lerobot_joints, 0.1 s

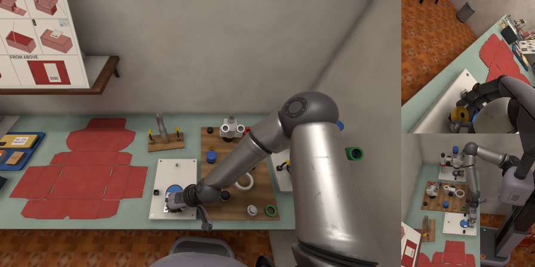R joints 107 6 37 127 -1 18 -87, 252 93 47, 0 1 -100, -7 100 1, 15, tips 12 24 104, 21 52 105, 5 52 105, -8 36 47. Torso joints 819. Base. Camera 124 5 683, 59 5 -81, 8 -100 0
{"j1.pos": 107.2, "j2.pos": 5.7, "j3.pos": 37.4, "j4.pos": 127.3, "j5.pos": -0.5, "j6.pos": 18.0, "j7.pos": -86.5, "grip.pos": 19, "thumb_x.pos": 12.0, "thumb_y.pos": 24.5, "thumb_z.pos": 104.4, "index_x.pos": 20.6, "index_y.pos": 51.9, "index_z.pos": 105.0, "middle_x.pos": 5.1, "middle_y.pos": 52.4, "middle_z.pos": 105.0, "ring_x.pos": -8.2, "ring_y.pos": 36.4, "ring_z.pos": 47.0, "t1.pos": 819.3, "forward.pos": 0.0, "left.pos": 0.0, "turn_left.pos": 0.0}

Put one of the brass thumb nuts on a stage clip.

{"j1.pos": 107.0, "j2.pos": 5.9, "j3.pos": 37.4, "j4.pos": 128.9, "j5.pos": 1.6, "j6.pos": 22.1, "j7.pos": -85.5, "grip.pos": 2, "thumb_x.pos": 12.5, "thumb_y.pos": 26.0, "thumb_z.pos": 103.9, "index_x.pos": 20.0, "index_y.pos": 51.5, "index_z.pos": 104.5, "middle_x.pos": 5.1, "middle_y.pos": 52.0, "middle_z.pos": 104.5, "ring_x.pos": -8.2, "ring_y.pos": 36.4, "ring_z.pos": 47.0, "t1.pos": 819.1, "forward.pos": 0.0, "left.pos": 0.1, "turn_left.pos": 0.0}
